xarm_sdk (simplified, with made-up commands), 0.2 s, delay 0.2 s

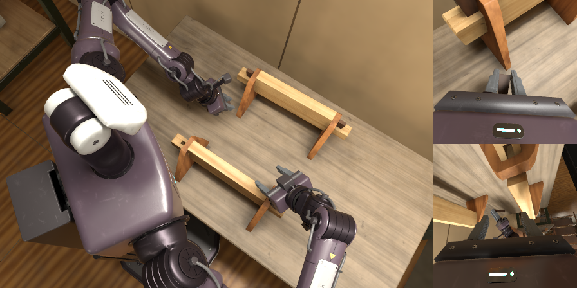R 385 -96 1034, -13 69 -71, -98 -18 0, 66. L 416 220 891, 57 -9 -82, -16 -99 0, 23. Base. Camera 146 -252 2017, 14 30 -94, 91 -42 0
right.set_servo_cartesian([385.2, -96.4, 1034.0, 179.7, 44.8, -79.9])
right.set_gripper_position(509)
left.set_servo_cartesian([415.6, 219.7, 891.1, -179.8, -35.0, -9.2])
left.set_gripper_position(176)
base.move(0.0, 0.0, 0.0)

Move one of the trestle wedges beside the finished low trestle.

right.set_servo_cartesian([385.4, -96.4, 1033.8, 179.6, 44.8, -80.0])
left.set_servo_cartesian([422.5, 162.9, 878.1, -179.7, -34.9, -26.6])
left.set_gripper_position(1)
base.move(-0.1, -0.2, 0.0)
